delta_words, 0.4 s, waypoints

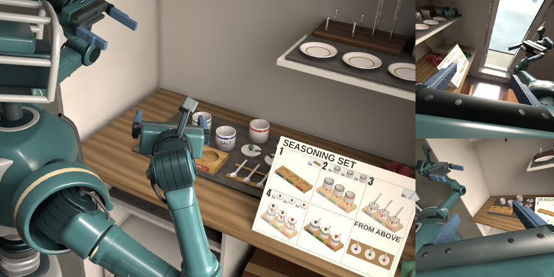R -53 519 859, -9 15 98, 99 11 7, 110. L -190 449 1112, 85 33 -41, -45 5 -89, 110. Base. Camera 1089, 2 55 84, 100 -4 0

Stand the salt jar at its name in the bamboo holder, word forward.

R right 0 tipaway 0 L right 0 B547515361
